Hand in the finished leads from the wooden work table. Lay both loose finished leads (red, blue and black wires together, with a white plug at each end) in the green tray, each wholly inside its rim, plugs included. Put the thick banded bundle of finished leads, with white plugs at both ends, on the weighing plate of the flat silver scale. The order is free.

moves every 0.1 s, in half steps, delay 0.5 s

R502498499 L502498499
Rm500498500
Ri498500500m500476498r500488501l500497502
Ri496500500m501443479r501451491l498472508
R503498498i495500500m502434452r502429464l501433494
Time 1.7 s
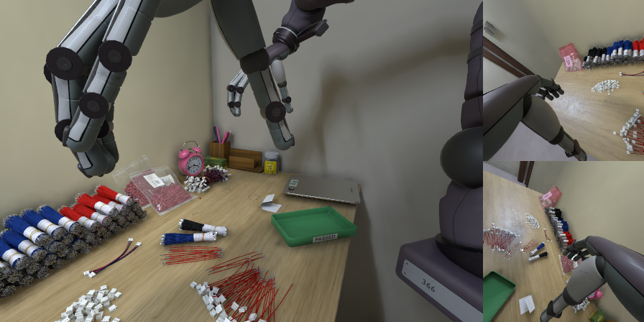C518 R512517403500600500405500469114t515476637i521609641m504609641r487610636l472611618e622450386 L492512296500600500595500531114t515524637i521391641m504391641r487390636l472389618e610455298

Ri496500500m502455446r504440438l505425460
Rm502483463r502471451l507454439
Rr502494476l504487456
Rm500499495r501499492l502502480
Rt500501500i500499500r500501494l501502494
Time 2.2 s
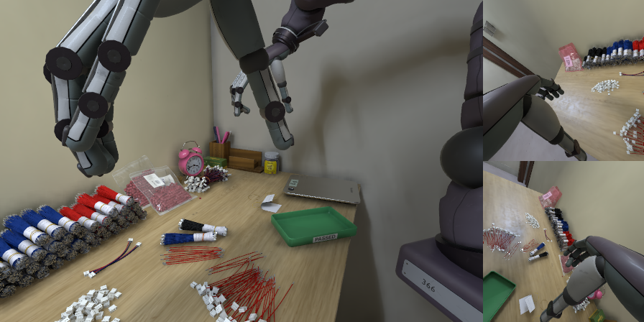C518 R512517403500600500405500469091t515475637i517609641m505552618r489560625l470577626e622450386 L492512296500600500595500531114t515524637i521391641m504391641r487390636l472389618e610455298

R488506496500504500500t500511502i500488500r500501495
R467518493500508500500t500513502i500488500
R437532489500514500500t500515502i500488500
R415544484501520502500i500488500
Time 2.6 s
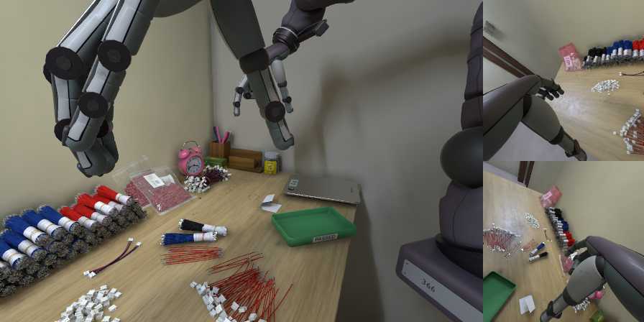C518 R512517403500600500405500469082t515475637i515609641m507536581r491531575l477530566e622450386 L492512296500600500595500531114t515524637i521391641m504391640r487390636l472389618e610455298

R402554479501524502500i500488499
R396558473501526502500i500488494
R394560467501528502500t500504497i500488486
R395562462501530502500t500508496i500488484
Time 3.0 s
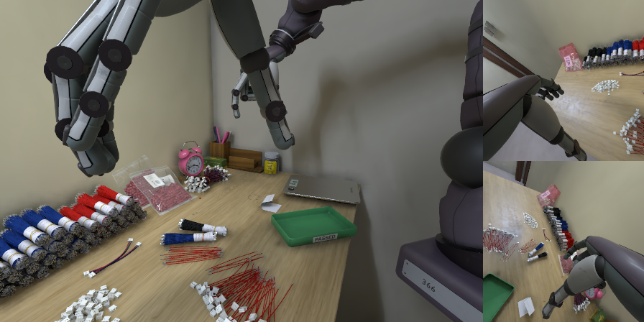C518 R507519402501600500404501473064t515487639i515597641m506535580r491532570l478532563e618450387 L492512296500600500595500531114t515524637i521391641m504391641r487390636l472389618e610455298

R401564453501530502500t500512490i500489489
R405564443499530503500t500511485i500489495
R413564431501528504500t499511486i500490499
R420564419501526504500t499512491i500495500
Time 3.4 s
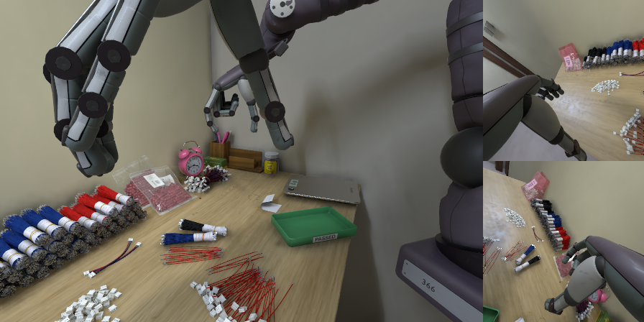C518 R489530398501600500401501488049t515494640i515580634m506535580r491532570l478532563e601450388 L492512296500600500595500531114t515524637i521391641m504391640r487390636l472389618e610455298

R431562407501526504500t500511496i501495500
R441562400499526503500t501508499i500499500
R448560397499526503500t500504499i501493497m500500498r500500498l500500498
R450560396501526502500t500501500i500499500m501500500r499500500l500500499
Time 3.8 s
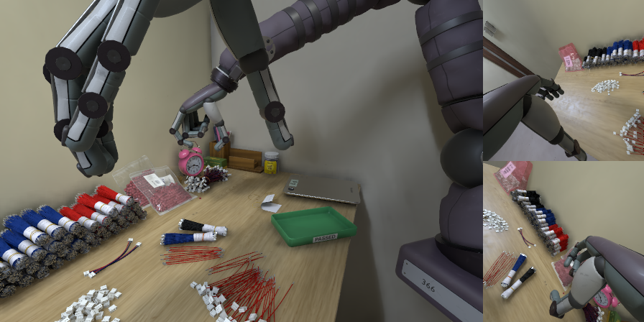C518 R472541390501600500400501506026t515509625i515565622m506535580r491532570l478532563e585454390 L492512296500600500595500531114t515524637i521391641m504391640r487390636l472389618e610455298

R447562403501526502500m500500501r500500501
R444564412501524502500t501501501i500500501r500500501l500500501
R441564429499520503500t501509498i502490496m500500498r500500498l500500499
R442560445499514503500t500502500i500499500m500501500r500500499l500500501
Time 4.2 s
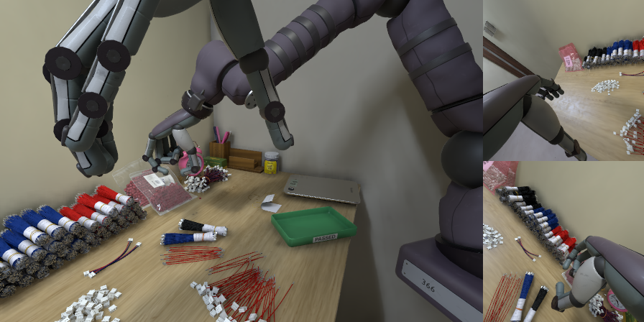C518 R460553373501600500402501522013t515520621i516561622m506535579r491532570l478532563e570459389 L492512296500600500595500531114t515524637i521391641m504391640r487390636l472389618e610455298

R447552461499510503500t500506499i500496498m500500498r500500498l500500499
R455544472501508502500t500498501i499506502m500500502r500500501l500500501
R468530481501506502500
Rt500497501
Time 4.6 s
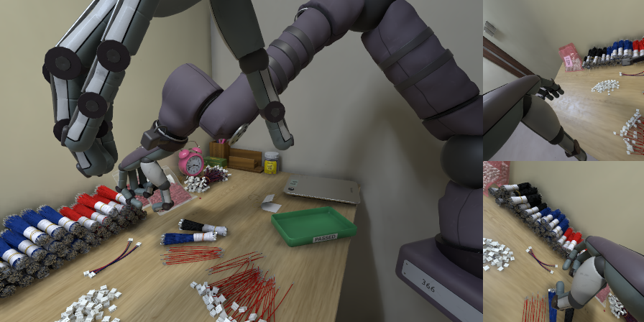C518 R450564357501600500407501536009t516523621i517558622m506535579r491532570l478532562e554468383 L492512296500600500595500531114t515524637i521391641m504391641r487390636l472389618e610455298

hold
hold
hold
hold
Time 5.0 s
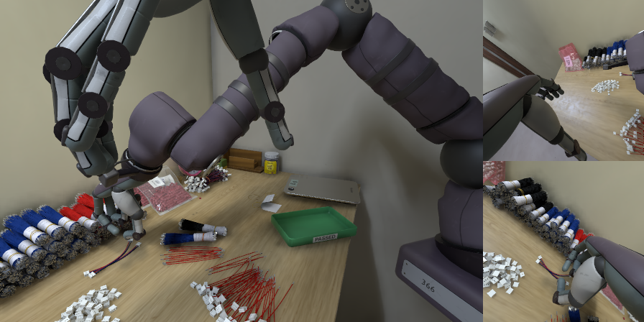C518 R442573352500600500409500541007t516525621i516560622m507535580r491532569l478532562e543476378 L492512296500600500595500531114t515524637i521391641m504391640r487390636l472389618e611455298

R502498499
hold
R503496498
R503494498
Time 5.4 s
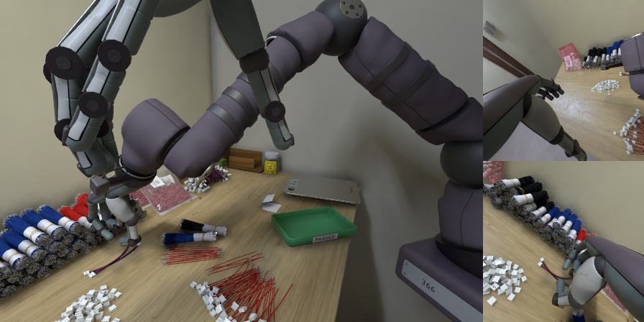C518 R441574351500600500409500541009t516524622i516561622m507535580r491532570l478532563e543477377 L492512296500600500595500531114t515524637i521391641m504391640r487390636l472389618e611455298

hold
hold
hold
R490514499499498503500
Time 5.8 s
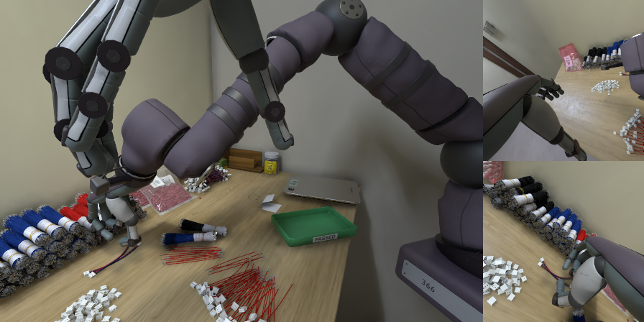C518 R441574351500600500409500541009t516524622i516561622m507535580r491532570l478532563e543477377 L492512296500600500595500531114t515524637i521391641m504391640r487390636l472389618e610455298

R481532501502494506500
R477546501502492506500
R481548501502494506500e476532504
R490540499
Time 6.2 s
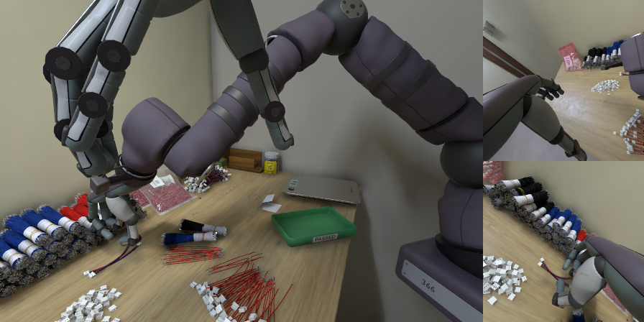C518 R441573351500600500409500541009t516524622i516561622m507535580r491532570l478532563e543476377 L492512296500600500595500531114t515524637i521391641m504391640r487390636l472389618e610455298

R497534499
R502518499
hold
hold
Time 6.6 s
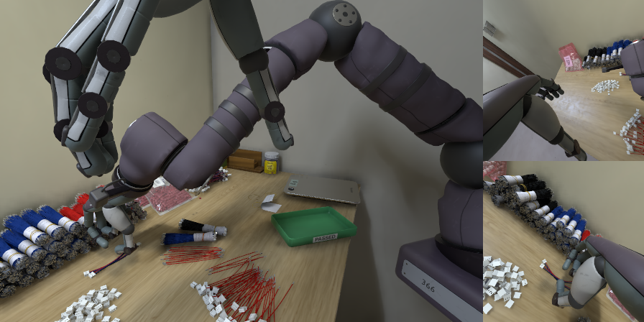C518 R437580351497600501408497538009t516524622i516561622m507535580r491532570l478532563e539481377 L492512296500600500595500531114t515524637i521391641m504391641r487390636l472389618e610455298

hold
R502498499
R502502499
R502504499
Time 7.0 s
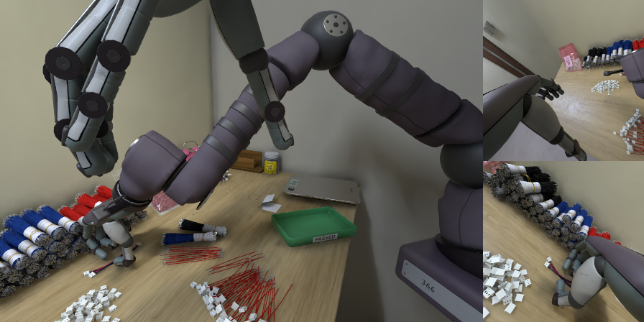C518 R436585352496600501407496538009t516524622i516561622m507535580r491532570l478532563e538483377 L492512296500600500595500531114t515524637i521391641m504391641r487390636l472389618e611455298

R502508499
R502508499
R502510499
R502496499
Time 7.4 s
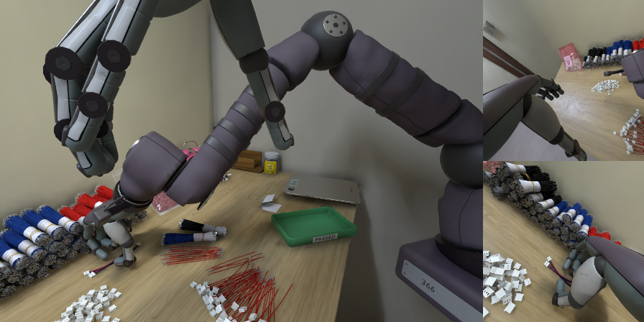C518 R436585352496600501407496538009t516524622i516561622m507535580r491532570l478532563e538483377 L492512296500600500595500531114t515524637i521391641m504391641r487390636l472389618e610455298

hold
hold
hold
hold
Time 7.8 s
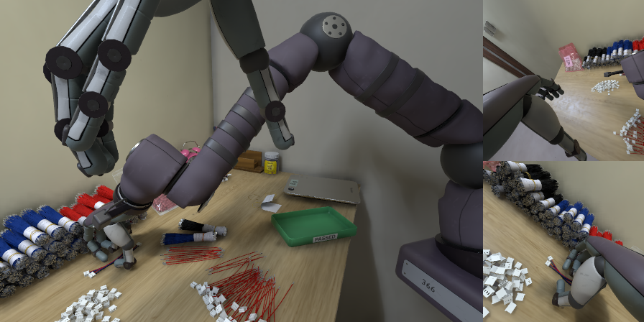C518 R436586351496600501407496537009t515524621i516561622m507535580r491532570l478532563e537484377 L493512296500600500595500531114t515524637i521391641m504391640r487390636l472389618e610455298

Rt501499500
Rt501505500i500495500
R503498501
Ri500495500
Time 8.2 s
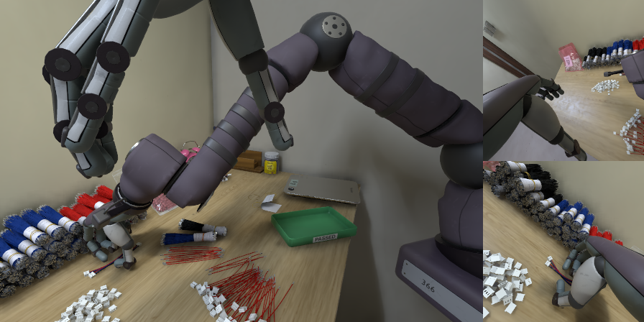C518 R436586352496600501407496538009t516524622i516561622m507535580r491532570l478532563e537484377 L492512296500600500595500531114t515524637i521391641m504391641r487390636l472389618e610455298

Ri501495500
R502498499i501495500
Rt500501500i501495500
Rt500503500i500495500
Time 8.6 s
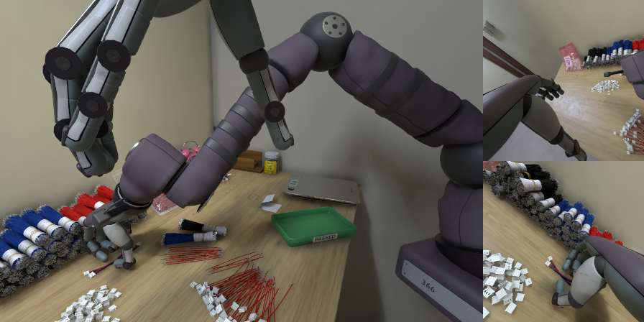C518 R436586351496600501407496538005t517527622i516558623m507535580r491532570l478532563e537484377 L492512296500600500595500531114t515524637i521391641m504391641r487390636l472389618e610455298

Rt500503500i500495500
Rt500503500i500495500
Rt501503500i501495500
Rt501503500i501495500
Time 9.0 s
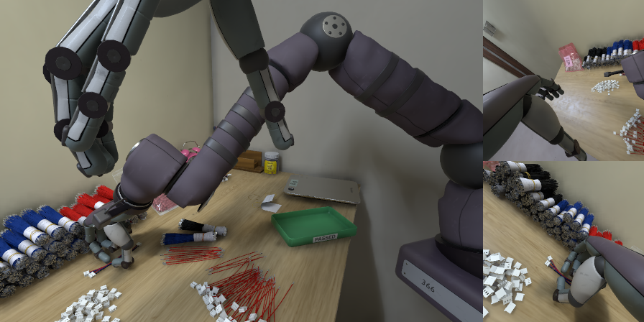C518 R436586352496600501407496538000t517529622i517552623m507535580r491532570l478532563e537484377 L492512296500600500595500531114t515524637i521391641m504391640r487390636l472389618e610455298

R502500499t501504500i501495500
hold
Rt500500499i500499499
Rt500503498i500496497m500500499l500500499
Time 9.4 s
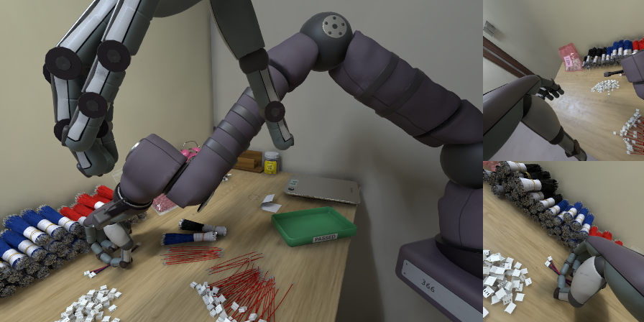C518 R436586352496600501407496538000t517532622i518547623m507535580r491532570l478532563e537484377 L492512296500600500595500531114t515524637i521391641m504391640r487390636l472389618e610455298

Rt501506497i501494496m500500496r500501497l500500497
Rt501508497i502492496r500500496
Rm500500496r500500496l500500497
Ri500493496m500500496r500501496l500501497
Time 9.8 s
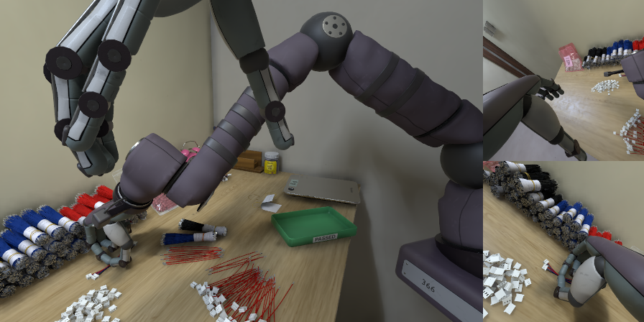C518 R436586352496600501407496538000t517533623i518545624m507535580r491532570l478532563e537484377 L492512296500600500595500531114t515524637i521391641m504391641r487390636l472389618e610455298

Rm500500496r500501496l500501497
Rm500500496l500501497
Rm500500496r500501497l500501497
Rm500500496r500501497
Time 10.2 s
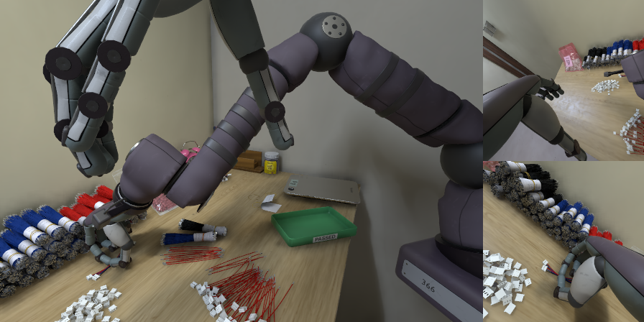C518 R436586352496600501407496538000t519532622i521544623m507535576r491532566l478532559e537484377 L492512296500600500595500531114t515524637i521391641m504391640r487390636l472389618e610455298

Rm500501496r500501497l499501497
Rr500501497
Rm500501498l499501498
R502492499m500502498r500502499l500501499
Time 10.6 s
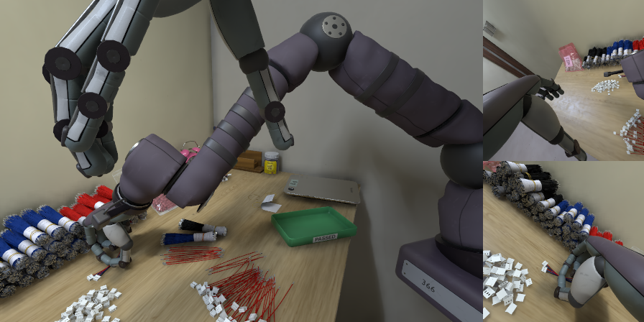C518 R436586351496600501407496538000t517533622i518544623m507535571r491534562l478533555e537484377 L492512296500600500595500531114t515524637i521391641m504391641r487390636l472389618e610455298

R503480501
R504462499
R506444498
R509434496
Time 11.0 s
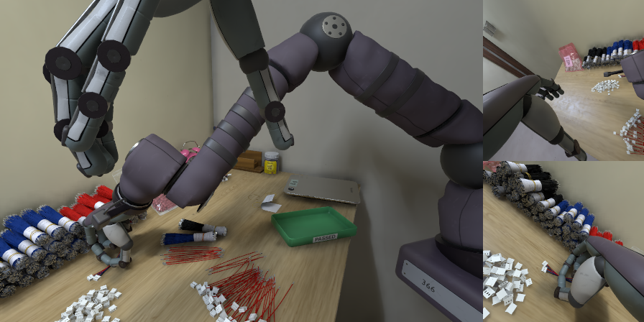C518 R436586351496600501407496538000t517533622i518544623m507536567r491535558l477534552e537484377 L492512296500600500595500531114t515524637i521391641m504391640r487390636l472389618e610455298

R513432494
R513444494
R509466496
hold
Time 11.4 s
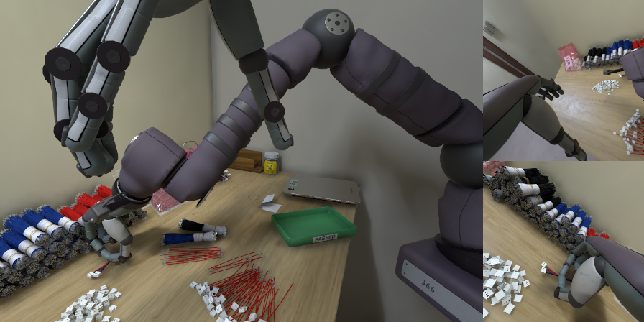C518 R437581352496600501407496538000t517533622i518544623m507538565r491537558l477535552e539481377 L492512296500600500595500531114t515524637i521391641m504391641r487390636l472389618e610455298

hold
hold
hold
hold
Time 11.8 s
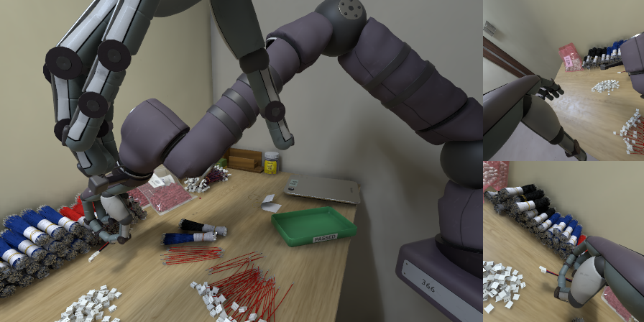C518 R438571351496600501407496538000t517533622i518544623m507538565r491537558l477535552e543476377 L492512296500600500595500531114t515524637i521391641m504391640r487390636l472389618e610455298

hold
hold
hold
hold
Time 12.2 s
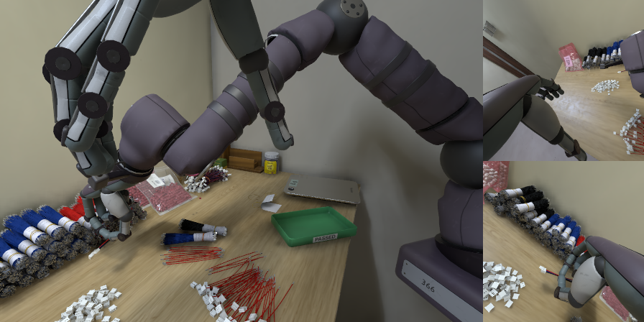C518 R438571351496600501407496538000t517533622i518544623m507538565r491537558l477535552e543476377 L492512296500600500595500531114t515524637i521391641m504391640r487390636l472389618e610455298

hold
hold
R525482505500488500500
R548466514502478499500
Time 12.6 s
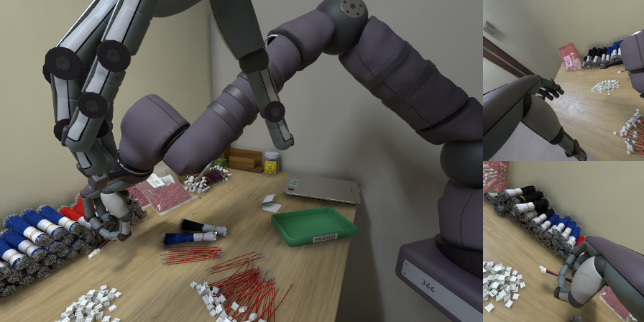C518 R438571351496600501407496538000t517533622i518544623m507538565r491537558l477535552e543476377 L492512296500600500595500531114t515524637i521391641m504391640r487390636l472389618e610455298

R573450523502466499500
R584446526502460499500
R593446527499456498500
R593446527499456498500
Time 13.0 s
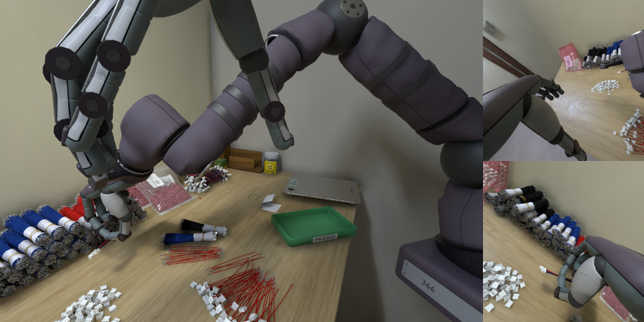C518 R439571351496600501407496536000t517533622i518544623m507538565r491537558l477535552e544476378 L492512296500600500595500531114t515524637i521391641m504391641r487390636l472389618e610455298

R595446528499456498500
R595446528501456497500
R590450527502458499500
R583456524501462497500
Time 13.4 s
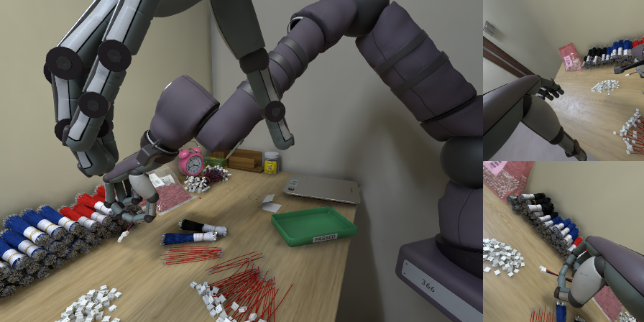C518 R452562355496600501401496515000t517533622i518544623m507538565r491537558l477535552e558465385 L492512296500600500595500531114t515524637i521391641m504391641r487390636l472389618e610455298

R578464523501464497500
R577470521501464497500
R577476521501464497500
R581480521501462497500
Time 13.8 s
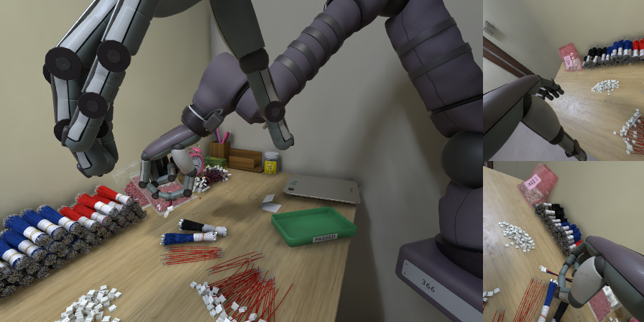C518 R469553361497600500401497488000t517533622i518544623m507538565r491537558l477535552e576456389 L492512296500600500595500531114t515524637i521391641m504391640r487390636l472389618e610455298

R584486521501460497500
R589492522501458497500
R593500524501456497500
R596508525498454497500
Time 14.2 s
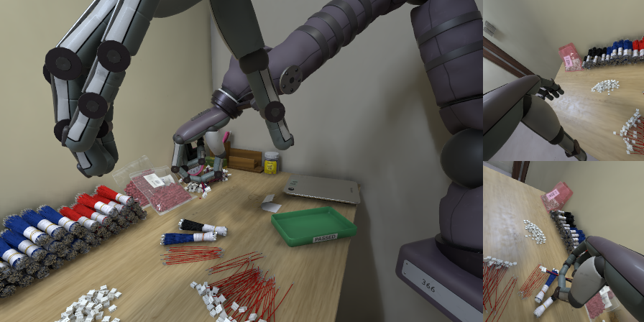C518 R482548365497600500406497467000t517533622i518544623m507538565r491537558l477535552e589452388 L492512296500600500595500531114t515524637i521391641m504391640r487390636l472389618e610455298

R596518525498454497500e535496498
R596530525498454497500
R597538527501454497500
R600546527501452497500
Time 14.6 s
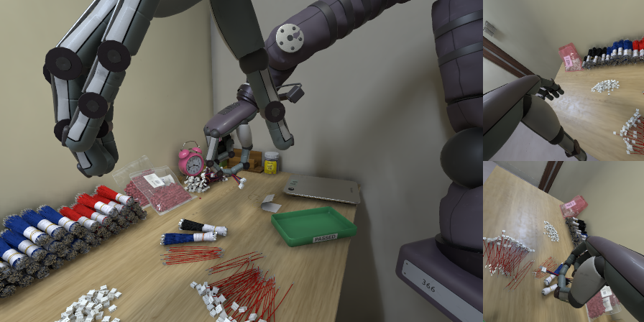C518 R497547370498600501416498445000t517533622i518544623m507538565r491537558l477535552e600450387 L492512296500600500595500531114t515524637i521391641m504391640r487390636l472389618e610455298

R600548527501452497500
R595550528499454496500
R592550526499456496500
R583552524501462497500
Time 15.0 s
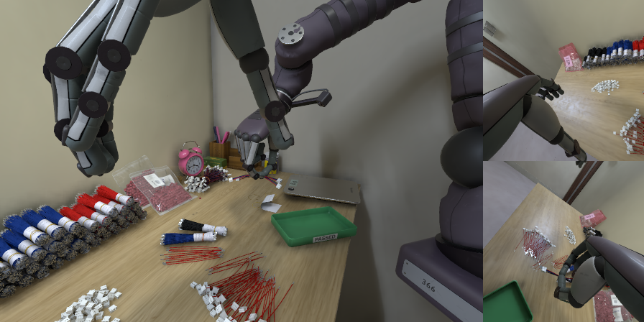C518 R513551375498600500434499425000t517533622i518544623m507538565r491537558l477535552e606449387 L492512296500600500595500531114t515524637i521391641m504391641r487390636l472389618e610455298

R577554521501472497500
R565554519
R553552515499494498500
R535538510500498500500
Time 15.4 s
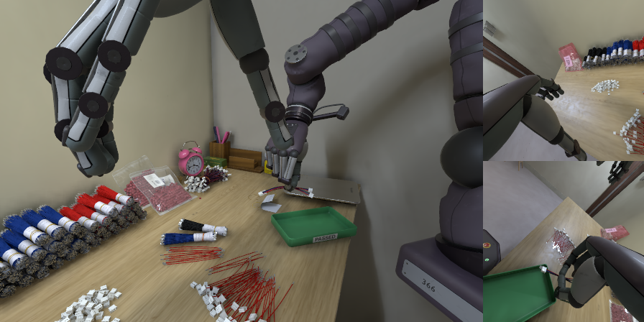C518 R530560380499600500458500409000t517533622i518544624m507538565r491537558l477535552e608450389 L492512296500600500595500531114t515524637i521391641m504391640r487390636l472389618e610455298

R519520504
hold
hold
hold
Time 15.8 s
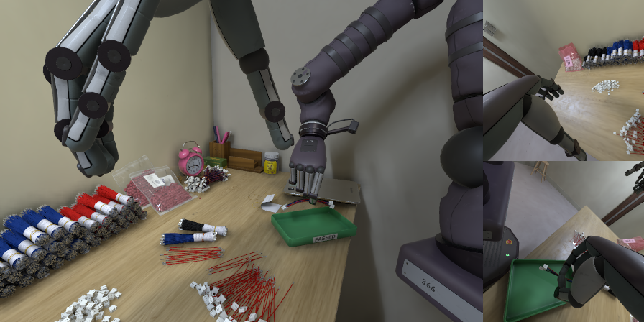C518 R542570383500600500469500405000t517533622i518544624m507538565r491537558l477535552e606450390 L492512296500600500595500531114t515524637i521391641m504391640r487390636l472389618e610455298

R502498499
hold
hold
R502518499
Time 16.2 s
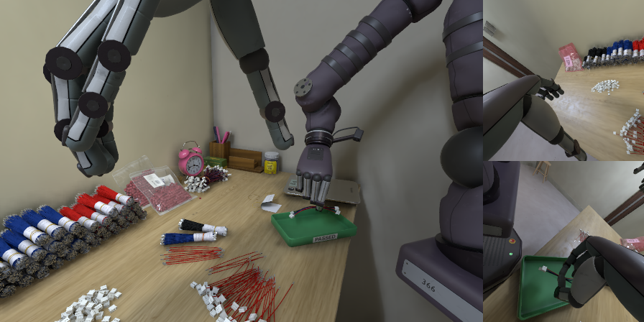C518 R544573384500600500470500405000t517533622i518544624m507538565r491537558l477535552e605450390 L492512296500600500595500531114t515524637i521391641m504391641r487390636l472389618e610455298

R503536498
R503550498
R503548498
R502540499500502500500
